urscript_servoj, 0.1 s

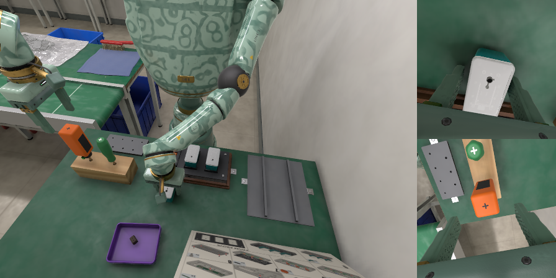R joints 112 65 -123 120 -116 86 -55, 378 -311 272, 1 -1 -100, 99 -11 1, 75. L joints 48 -12 -62 39 62 -91 66, 455 -39 26, -1 0 -100, -14 -99 0, 60. Torso joints 450. Base. Camera 736 70 636, -64 3 -76, -2 100 5
servoj([1.9525, 1.1292, -2.1453, 2.1006, -2.0322, 1.5059, -0.9629]) # right
rq_move(82) # right
servoj([0.8295, -0.2148, -1.0787, 0.6828, 1.0822, -1.5865, 1.1496]) # left
rq_move(116) # left
set_torso([0.450])
set_base([0.000, 0.000, 0.0000])

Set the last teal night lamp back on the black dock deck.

servoj([0.8260, -0.2104, -1.0799, 0.6915, 1.0796, -1.5844, 1.1517]) # left
rq_move(203) # left
set_base([0.000, 0.000, -0.0003])
